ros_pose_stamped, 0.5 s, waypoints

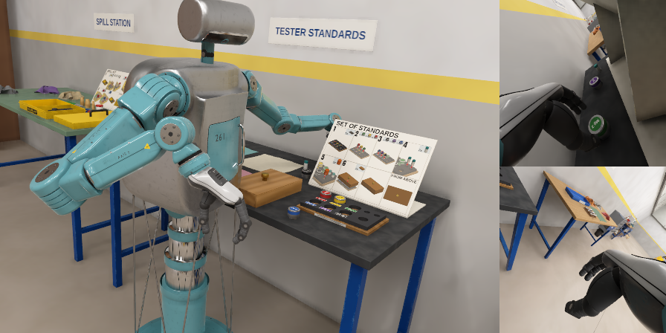R 330 -381 172, 0 0 -100, 99 10 0, 56, tips 15 11 125, 21 82 125, 4 82 125. L 431 712 63, 19 1 -98, -98 -7 -19, 55, tips 15 -11 124, 21 -82 125, 4 -82 125. Base. Camera 663 -1036 548, -38 88 -30, 91 42 8
right_pose: {position: {x: 0.3302, y: -0.3806, z: 0.1724}, orientation: {x: -0.670, y: -0.742, z: 0.001, w: 0.000}}
right_gripper: {position: 0.0560}
right_thumb: {thumb_x: 0.0151, thumb_y: 0.0113, thumb_z: 0.1245}
right_index: {index_x: 0.0210, index_y: 0.0821, index_z: 0.1252}
right_middle: {middle_x: 0.0038, middle_y: 0.0824, middle_z: 0.1250}
left_pose: {position: {x: 0.4305, y: 0.7119, z: 0.0630}, orientation: {x: -0.728, y: 0.679, z: -0.067, w: 0.067}}
left_gripper: {position: 0.0555}
left_thumb: {thumb_x: 0.0151, thumb_y: -0.0114, thumb_z: 0.1244}
left_index: {index_x: 0.0212, index_y: -0.0817, index_z: 0.1252}
left_middle: {middle_x: 0.0037, middle_y: -0.0819, middle_z: 0.1252}
base: {forward: 0.0000, left: 0.0000, turn_left: 0.000}

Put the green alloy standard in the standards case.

right_pose: {position: {x: 0.3300, y: -0.3805, z: 0.1721}, orientation: {x: -0.670, y: -0.742, z: 0.002, w: 0.001}}
right_gripper: {position: 0.0563}
right_thumb: {thumb_x: 0.0148, thumb_y: 0.0104, thumb_z: 0.1243}
right_index: {index_x: 0.0211, index_y: 0.0825, index_z: 0.1252}
right_middle: {middle_x: 0.0041, middle_y: 0.0823, middle_z: 0.1251}
left_pose: {position: {x: 0.4364, y: 0.7101, z: 0.0603}, orientation: {x: -0.728, y: 0.679, z: -0.067, w: 0.068}}
left_gripper: {position: 0.0558}
left_thumb: {thumb_x: 0.0152, thumb_y: -0.0113, thumb_z: 0.1243}
left_index: {index_x: 0.0211, index_y: -0.0811, index_z: 0.1252}
left_middle: {middle_x: 0.0037, middle_y: -0.0821, middle_z: 0.1252}
base: {forward: -0.0001, left: -0.0002, turn_left: 0.000}
